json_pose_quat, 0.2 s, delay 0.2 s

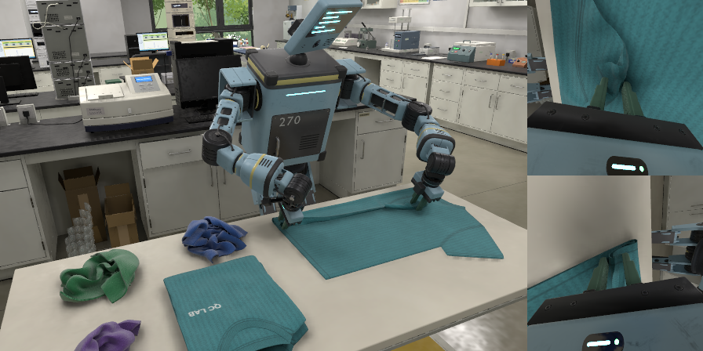R 428 -236 829, -56 1 -83, -83 0 56, 26. L 517 266 830, -42 1 -91, 91 -1 -42, 26. Base. Camera 1585 -770 1516, -86 35 -37, 39 92 -3
{"right": {"position": [0.428, -0.236, 0.829], "rotation": [0.204, 0.674, -0.679, -0.210], "gripper": 0.026}, "left": {"position": [0.517, 0.266, 0.830], "rotation": [0.155, -0.695, -0.685, 0.152], "gripper": 0.026}, "base": [0.000, 0.000, 0.000]}

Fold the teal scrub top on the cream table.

{"right": {"position": [0.460, -0.236, 0.835], "rotation": [0.162, 0.685, -0.690, -0.168]}, "left": {"position": [0.547, 0.265, 0.837], "rotation": [0.111, -0.703, -0.694, 0.108]}}
